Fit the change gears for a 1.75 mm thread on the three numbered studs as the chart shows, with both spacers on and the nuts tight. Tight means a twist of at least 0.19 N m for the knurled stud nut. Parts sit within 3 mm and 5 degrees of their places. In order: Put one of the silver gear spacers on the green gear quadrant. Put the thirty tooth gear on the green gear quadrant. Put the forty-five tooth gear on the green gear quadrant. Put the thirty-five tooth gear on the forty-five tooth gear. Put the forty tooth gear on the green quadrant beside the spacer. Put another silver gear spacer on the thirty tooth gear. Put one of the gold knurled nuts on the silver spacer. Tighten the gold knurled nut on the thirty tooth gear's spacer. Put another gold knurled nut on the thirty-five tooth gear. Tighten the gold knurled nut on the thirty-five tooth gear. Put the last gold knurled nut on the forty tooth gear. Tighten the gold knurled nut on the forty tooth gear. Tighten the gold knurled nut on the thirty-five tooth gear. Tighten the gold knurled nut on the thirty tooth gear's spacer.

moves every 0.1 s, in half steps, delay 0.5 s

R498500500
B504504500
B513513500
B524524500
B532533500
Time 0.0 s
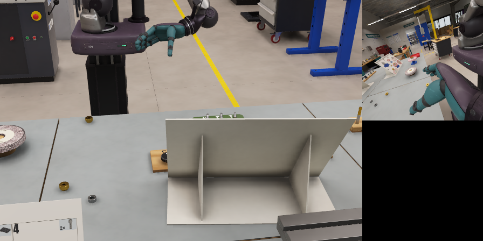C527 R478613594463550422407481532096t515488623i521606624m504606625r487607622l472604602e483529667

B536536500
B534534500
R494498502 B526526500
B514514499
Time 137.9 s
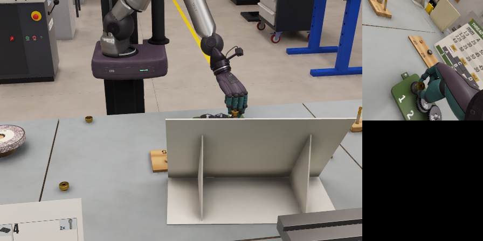C527 R546661572500600500560500420009t511529625i518562625m507545569r490541563l478541556e494539635

Rt490501500i509500500
Rt486505500i513495500
Rt488507500i512493500
Rt495509500i505491499
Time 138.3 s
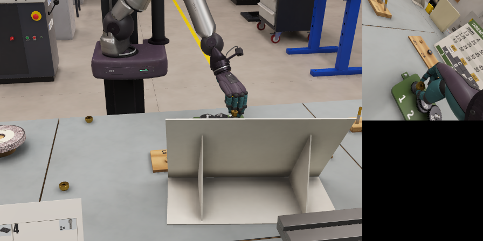C527 R546661572500600500560500420014t514526624i515565625m507545569r490541563l478541556e494539635

Rt505512500i497488498
Rt511515498i492485495
Rt514510499i493489496
hold
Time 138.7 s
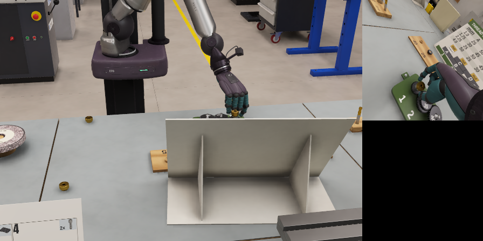C527 R546661572500600500560500420012t503527624i527564626m507545569r490541563l478541556e494539635

hold
Rt512511497i494489495
Rt513512496
Ri494488494
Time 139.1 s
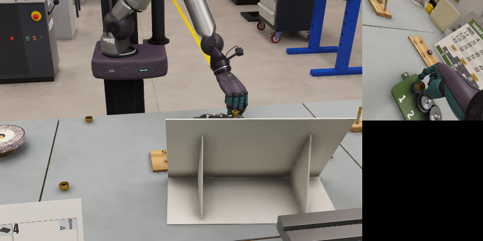C527 R546661572500600500560500420001t502535624i528557625m507545569r490541563l478541556e494539635

Rt512514495i495487494
Rt511515495i495486495
Rt510516495
Rt503500500i497501500
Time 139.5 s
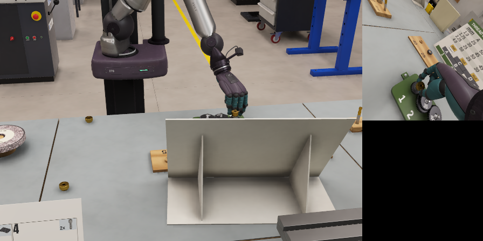C527 R546660572500600500560500420005t506532625i525560626m507545569r490541563l478541556e494539635

Rt501498500i499503500
Rt500496500i500505500
Rt498497499i502503499
Rt493500500i508501500
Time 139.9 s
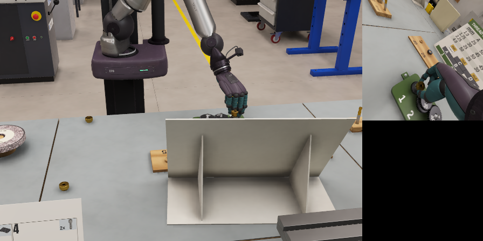C527 R546661572500600500560500420010t513529625i517562625m507545569r490541563l478541556e494539635

Rt487504500i512497500
Rt486507500i513494500
Rt492508500i508492500
Rt501511499i500490498
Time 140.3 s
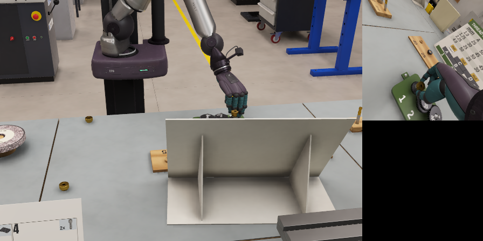C527 R546661572500600500560500420015t514526625i515566625m507545569r490541563l478541556e494539635

Rt510514498i494486496
Rt512514497i492485495
Rt513508499i493489497
Rt513508499
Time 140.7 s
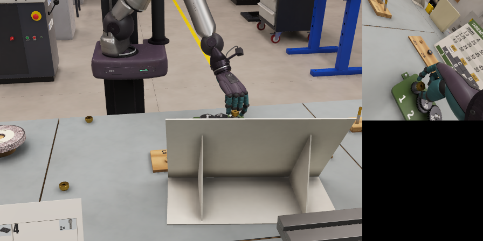C527 R546661572500600500560500420010t501529625i529563625m507545569r490541563l478541556e494539635

Rt513509498i494489495
R498500502t512511497i494488495
Rt512513496i494488494
Rt512514495
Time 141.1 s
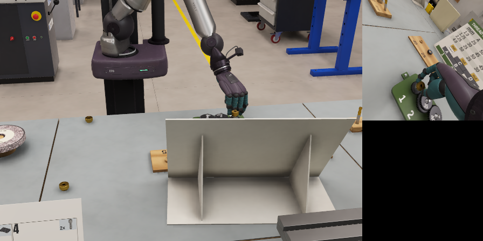C527 R546661572500600500560500420001t502535624i528557625m507545569r490541563l478541556e494539635

Rt512515495i496487494
Rt511516495i497486495
hold
Rt502499500i498502500
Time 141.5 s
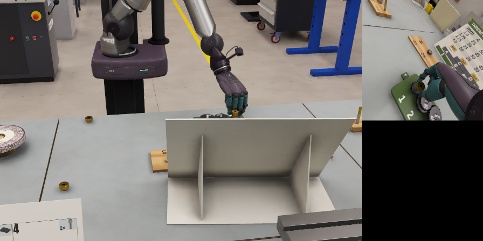C527 R546661572500600500560500420006t506531625i524560626m507545569r490541563l478541556e494539635

Rt500496500i499505500
Ri500505500
Rt495498500i505503500
Rt489502500i511498500
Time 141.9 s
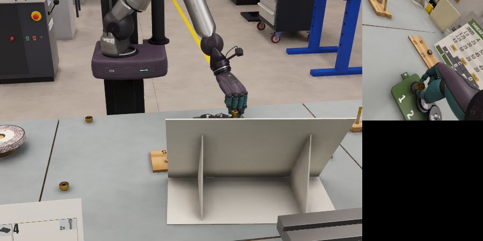C527 R546661572500600500560500420010t514529625i517562625m507545569r490541563l478541556e494539635

Rt486506500i514494500
Rt489508499i510492499
Rt497510499i503491499
Rt506512499i495488497
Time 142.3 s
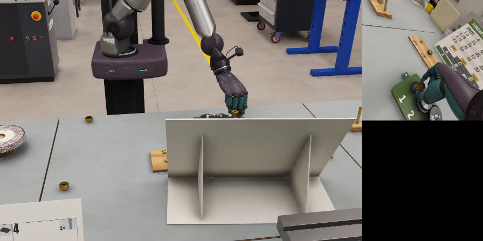C527 R547661572500600500560500420015t514525625i516567625m507545569r490541563l478541556e494539635

Rt511514498i492486496
Rt513509499i493489496
Rt513509499
Rt513510498
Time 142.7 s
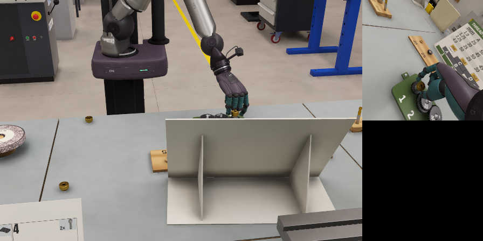C527 R546661572500600500560500420007t500531625i530561625m507545569r490541563l478541556e494539635

Rt512511497i495489495
Rt512512496i494488495
Rt512513496
Rt512515495i495487494
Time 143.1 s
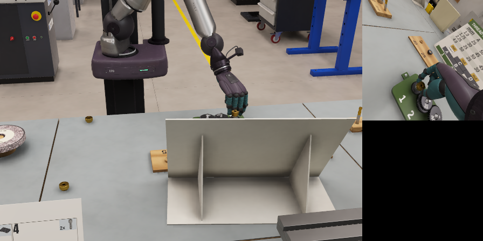C527 R546661572500600500560500420003t503534625i526558625m507545569r490541563l478541556e494539635

Rt511516495i496486495
hold
Rt503500500i497501500
Rt501497500i499504500
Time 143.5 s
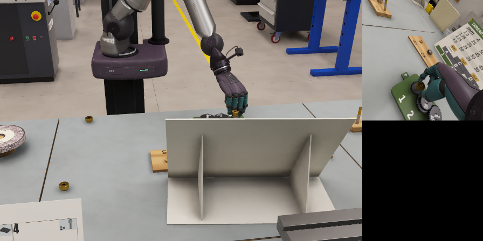C527 R546661572500600500560500420008t508530625i522561626m507545569r490541563l478541556e494539635

Rt500496499i500505499
Rt497497499i503503499
Rt491500500i509500500
Rt487504500i513496500
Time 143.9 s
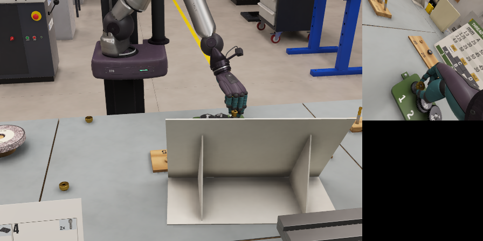C527 R546661572500600500560500420010t515529625i516562626m507545569r490541563l478541556e494539635

Rt487508500i513493500
Rt493509500i506492500
Rt503512499i498489498
Rt511514498i493486496
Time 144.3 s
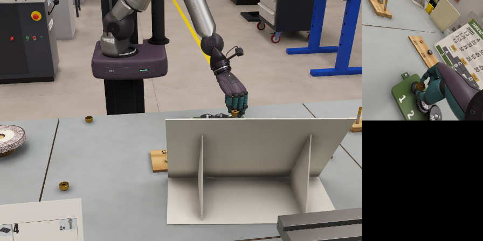C527 R546661572500600500560500420016t513525624i517567625m507545569r490541563l478541556e494539635

Rt512514497i492486495
Rt513508499i494489496
Rt513508499i494489496
Rt513509498i494489495
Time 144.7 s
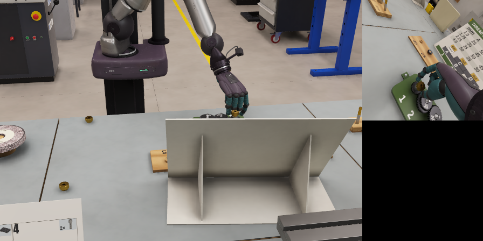C527 R546661572500600500560500420005t499532625i530559625m507545569r490541563l478541556e494539635

Rt513511497
Rt513512496i494488494
Rt513514496i495487495
Rt512515495i495487495
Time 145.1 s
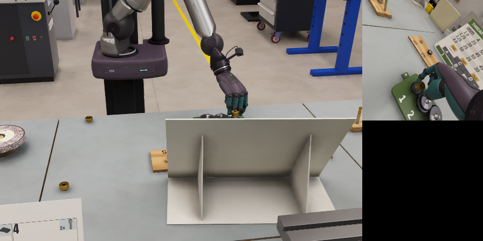C527 R546661572500600500560500420002t503534624i527558625m507545569r490541563l478541556e494539635

Rt512516495
hold
Rt505498500i498503500
Rt504495500i499505500
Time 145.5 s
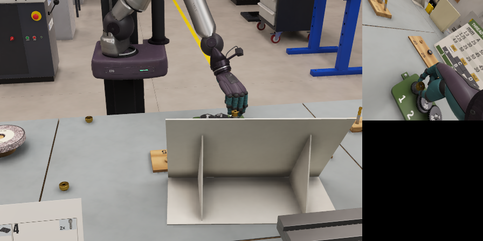C527 R546661572500600500560500420007t507531625i522561625m507545569r490541563l478541556e494539635

R498498502500502500500t502496500i500505500
Rt495499500i506502500
Rt488503500i511498500
Rt486507500i513494500
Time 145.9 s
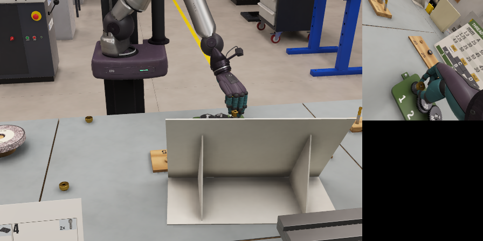C527 R546661572500600500561500420009t511529625i517562625m507545569r490541563l478541556e494539635

Rt490508500i509492500
Rt499510500i501490499
Rt508513499i495487497
Rt512515498i492485495
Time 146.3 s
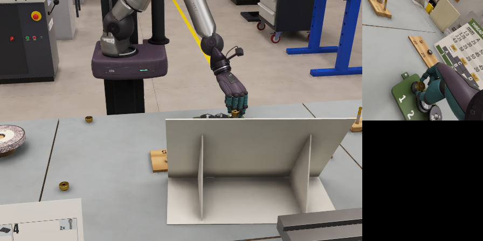C527 R546661572500600500560500420016t511525625i519567625m507545569r490541563l478541556e494539635

Rt514509499i494489496
hold
Rt513509498i494489495
Rt514510497
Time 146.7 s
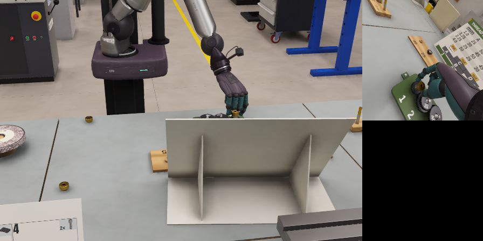C527 R546661572500600500560500420002t500534625i529558625m507545569r490541563l478541556e494539635

Rt514511496i493489494
Rt515512496
Rt515513496i494488495
Rt515514496
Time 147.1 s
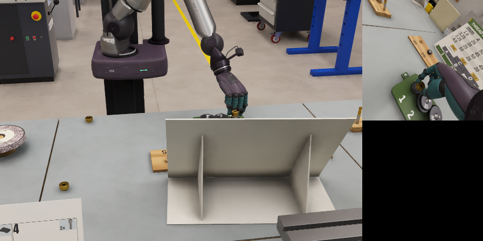C527 R546661572500600500560500420002t503534625i527557626m507545569r490541563l478541556e494539635

Rt515515496
Rt509512497i500488496
Rt507503499i499496498
Rt507494500i499505500
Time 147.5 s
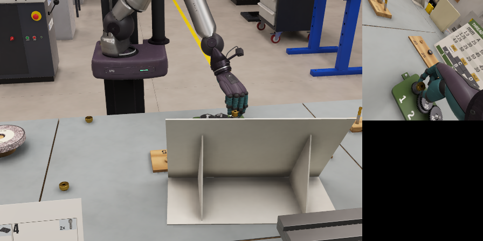C527 R547661572500600500560500420006t504532624i521560625m507545569r490541563l478541556e494539635

Rt507494500i499506500
hold
hold
hold
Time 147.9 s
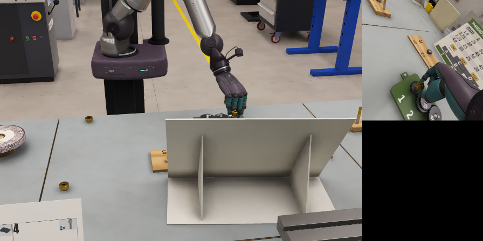C527 R546661572500600500560500420007t508531624i516562625m507545569r490541563l478541556e494539635

hold
Rm500500501
Ri500501500m499499504r500500502l501499503
hold
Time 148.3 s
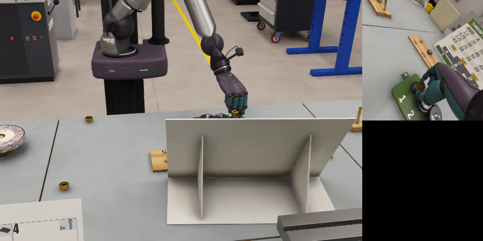C527 R546661572500600500560500420016t515525624i515568625m507545569r490541563l478541556e494539635

R498496502i500501500m500499504r500500502l501499503
R498482502498500498500r500500502
R492466500494500496500t500495500i499505500m500500501r500499501
R473452489486504489500r500499501
R449446474479508483500i500504500e510500587
R422454456471514479500e539524608
R403464441467520476500
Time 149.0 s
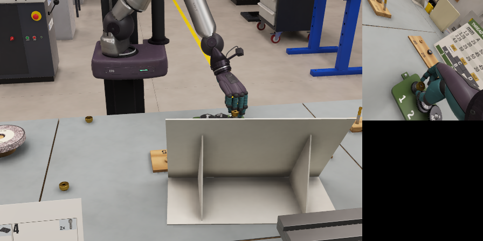C527 R546661572500600500560500420016t515525624i515569625m506544573r490541565l479540559e494539635

R387476429465524478500
R380484418469526482500
R376492414477528489500
R374496412486528495500e534534454
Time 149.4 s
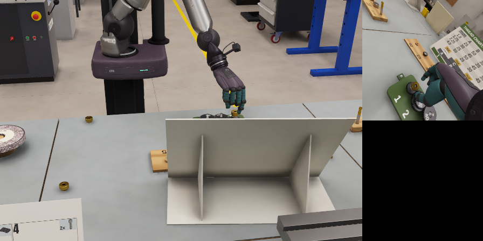C527 R543655570504600495558493419023t515521624i515573625m506544574r490540566l479539559e493537641

R374498412494528498500e519520433
R374500414498528500500
R374500414500528500500
R376500414500528500500
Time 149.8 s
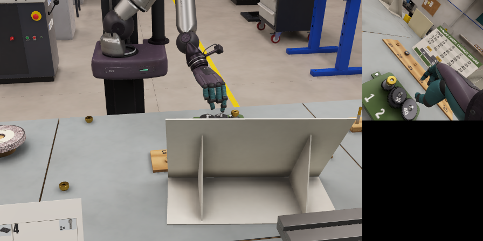C527 R528650560514596477547473416024t515520624i515574625m506544574r490540566l479539559e502544654

R376500414500528500500e492512406
R376500414498528500500
R376498414498526500500
R376498416498526500500
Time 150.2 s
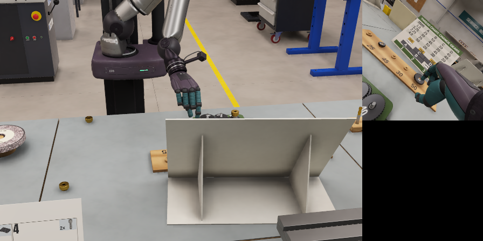C527 R508650545512595470533467411024t515520624i515574625m506544574r490540566l479539559e506549645

R374498416498524500500e471518402
R374500416498524500500
R374500414496522500500
R376498414496520500500
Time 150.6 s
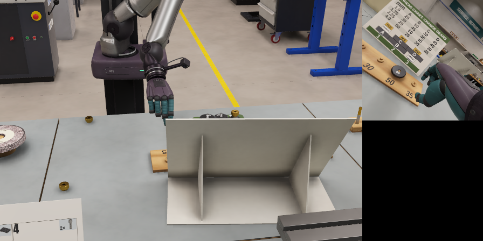C527 R489650531507595468519467407024t515520624i515574625m506544574r490540566l479539559e505550629

R376498414498520500500e450526408
R376498414500518500500
R376502414510518498500
R380506416520516499500
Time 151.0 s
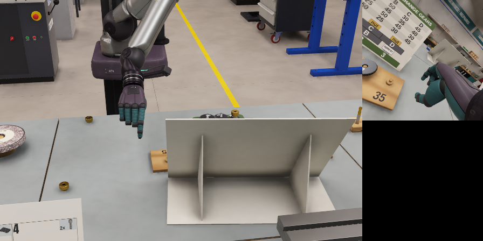C527 R467650516502594467505467406024t515520624i515574625m506544574r490540566l479539559e499553610

R393510425528512497500e355474429
R409514434530510497500e365484439
R423518442528508497500e402512445
R436530453528506497500e445542445
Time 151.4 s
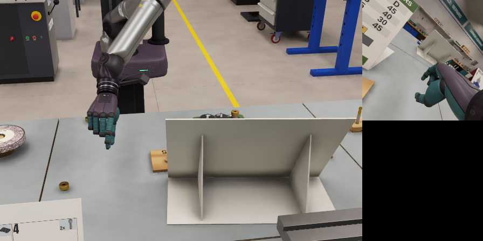C527 R450650503499594466496466406024t515520624i515574625m506544574r490540566l479539559e492556598

R450542464528504497500e477564445
R467544478524502497500
R479538489520502499500
R490526498512500499500
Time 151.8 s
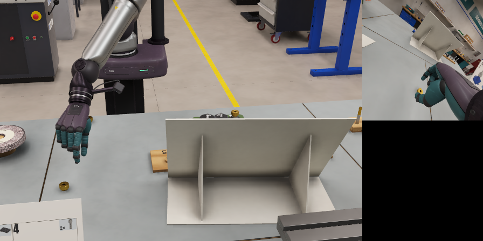C527 R432653490499598481488481402024t515520624i515574625m506544574r490540566l479539559e468553584

R496514502
hold
R500502502502500500500
hold
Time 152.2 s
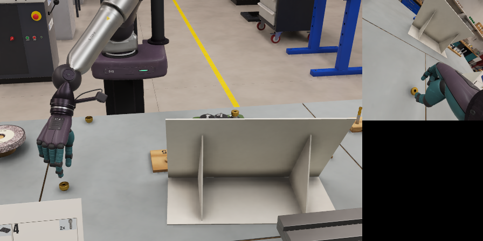C527 R425659485500600494486494401024t515520624i515574625m506544574r490540566l479539559e465560578

hold
hold
hold
hold
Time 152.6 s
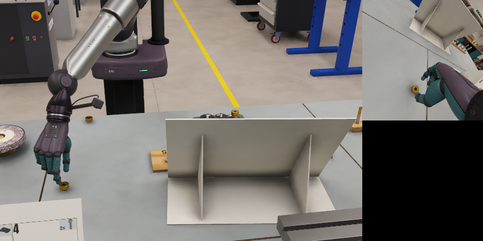C527 R423662484501600499486499401024t515520624i515574625m506544574r490540566l479539559e465564575

hold
hold
R496518504
R496536506
R494544506
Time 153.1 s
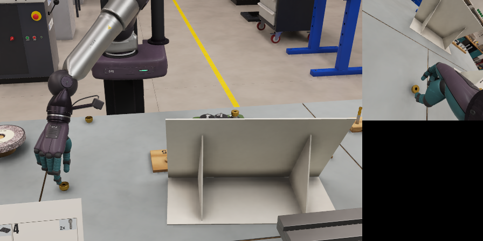C527 R424662484501600500486500401024t515520624i515574625m506544574r490540566l479539559e465565575

R498538504
R496530504
R500524504
R500516502
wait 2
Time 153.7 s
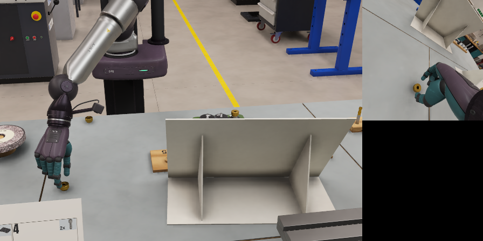C527 R423667485501600500486500401024t515520624i515574625m506544574r490540566l479539559e464567574

hold
Rt501505501i500494500
Rt500511500i500488500
Rt500511500
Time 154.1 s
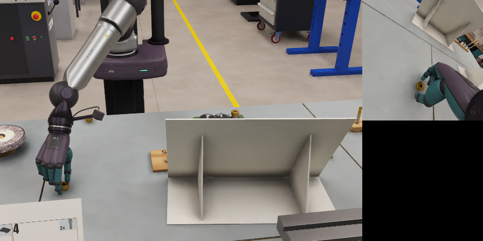C527 R423671485501600500486500401024t515520624i515574625m506544574r490540566l479539559e463569572

Rt500506500i500494500
Rt501504499i501496498m500500499r500500499
Rt501509497i501490496m500500497r500500497l500500498
Rt502513496i502487496
Rt501513496m500500497r500500497l501500497
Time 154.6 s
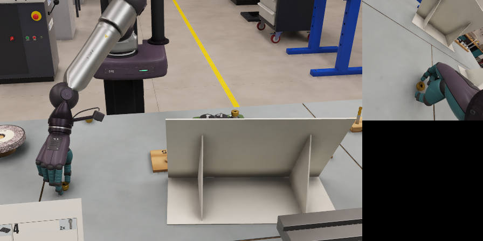C527 R423671485501600500486500401017t515524624i515569626m506544574r490540566l479539559e463569572

Rm500500497r500500497
Rm500500497r500500497l501500498
Rm500500497r500500497l500500498
Ri501487496m500500497r500500497l500500498
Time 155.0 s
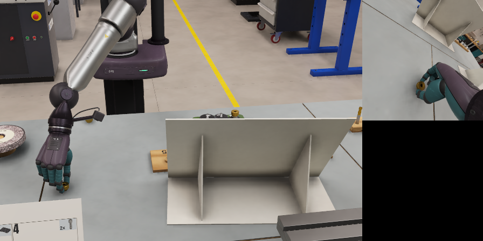C527 R423671485500600500486500401010t515529624i516564625m506544573r490540565l479539559e463569572

hold
Rm500500497r500501497l500501498
R498496502
R498482502m500500497l500501498
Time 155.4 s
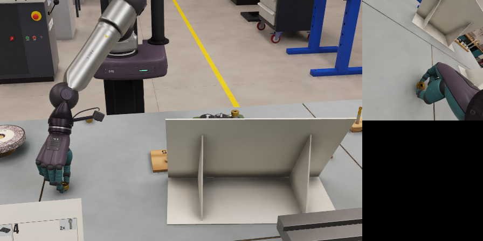C527 R423672485500600500486500401009t515530624i516564625m506544569r490540561l479539556e463569572

R500464504496500500500
R504442506486500501500m500501498r499501499l500501499
R509424512476500503500
R523422525468500504500
